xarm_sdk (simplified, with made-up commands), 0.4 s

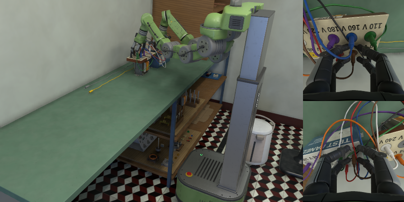R 637 -305 162, 29 -7 -95, 25 97 1, 14, tips 18 -15 147, 18 15 147, -18 16 147, -18 -16 147. L 689 -82 163, 31 -2 -95, 9 100 1, 16, tips 18 16 147, 18 -17 147, -18 -15 146, -18 16 147. Base. Camera -296 1588 742, 41 -80 -44, -88 -47 3
right.set_servo_cartesian([636.8, -305.2, 162.3, 179.6, 17.3, 165.3])
right.set_gripper_position(94)
right.move_thumb(18.4, -14.9, 146.6)
right.move_index(18.4, 15.0, 146.8)
right.move_middle(-18.4, 15.9, 146.9)
right.move_ring(-18.4, -15.9, 147.0)
left.set_servo_cartesian([688.6, -81.6, 163.3, 179.4, 18.0, 174.7])
left.set_gripper_position(108)
left.move_thumb(18.1, 15.5, 147.1)
left.move_index(18.4, -16.5, 147.1)
left.move_middle(-18.4, -15.3, 146.2)
left.move_ring(-18.4, 16.2, 146.9)
base.move(0.0, 0.0, 0.0)

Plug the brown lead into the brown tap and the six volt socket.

right.set_servo_cartesian([637.3, -303.7, 162.1, 179.6, 17.3, 165.3])
right.set_gripper_position(93)
right.move_thumb(18.4, -15.0, 146.5)
right.move_index(18.4, 15.1, 146.8)
right.move_middle(-18.4, 14.9, 146.9)
right.move_ring(-18.4, -15.1, 147.0)
left.set_servo_cartesian([688.7, -81.7, 162.6, 179.4, 18.1, 174.8])
left.set_gripper_position(93)
left.move_thumb(18.9, 15.1, 146.1)
left.move_index(18.4, -15.2, 146.2)
left.move_middle(-18.4, -15.4, 146.1)
left.move_ring(-18.4, 15.0, 145.9)
